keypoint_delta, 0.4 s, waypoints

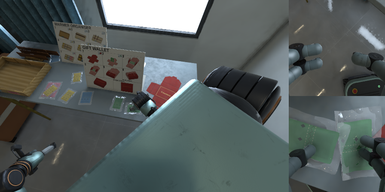R -24 749 345, -4 96 28, 96 -4 27, 66, tips 0 -41 142, 12 42 144, -12 42 147. L -467 615 70, -29 82 50, 86 0 51, 40, tips 0 29 130, 12 -28 131, -12 -28 131. Base. Camera 1548, 0 86 50, 100 0 0

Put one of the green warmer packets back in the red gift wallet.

R509505501477500492521500502t500490503i500508502m500522500 L501500501503500502495499497t500500500i500500500m500500500 B500500500
